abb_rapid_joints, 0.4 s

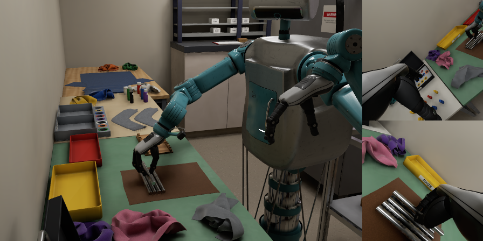R joints 66 10 -78 82 25 -78 71, 551 -1 48, 0 0 -100, 100 1 0, 8, tips 15 33 124, 22 56 126, 4 57 125. L joints -4 60 63 135 84 -113 19, 292 442 312, 0 0 -100, -100 0 0, 96, tips 15 12 123, 21 -106 124, 4 -106 125. Torso joints 340. Base. Camera 749 1102 589, -27 -91 -31, -96 28 0
T_ROB_R: MoveAbsJ [65.6,10.1,-78.2,81.6,25.4,-77.6,70.8], vmax, fine, tool0;
T_ROB_R: g_MoveTo 8.4;
T_ROB_R: Set_thumb [14.8,32.7,124.3];
T_ROB_R: Set_index [21.5,55.6,125.6];
T_ROB_R: Set_middle [4.0,56.7,124.9];
T_ROB_L: MoveAbsJ [-3.5,60.3,62.7,135.2,83.9,-112.8,19.3], vmax, fine, tool0;
T_ROB_L: g_MoveTo 96.0;
T_ROB_L: Set_thumb [15.1,12.0,123.1];
T_ROB_L: Set_index [21.2,-105.7,124.2];
T_ROB_L: Set_middle [4.1,-106.2,125.3];
Set_torso [340.3];
Set_base [0.0,0.0,0.0];

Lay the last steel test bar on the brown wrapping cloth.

T_ROB_R: MoveAbsJ [64.0,9.4,-78.8,79.2,23.5,-75.2,71.3], vmax, fine, tool0;
T_ROB_R: g_MoveTo 0.0;
T_ROB_R: Set_thumb [17.0,52.5,117.4];
T_ROB_R: Set_index [20.1,42.3,120.1];
T_ROB_R: Set_middle [4.6,51.2,122.1];
T_ROB_L: MoveAbsJ [-3.5,60.2,62.8,135.1,83.9,-112.8,19.2], vmax, fine, tool0;
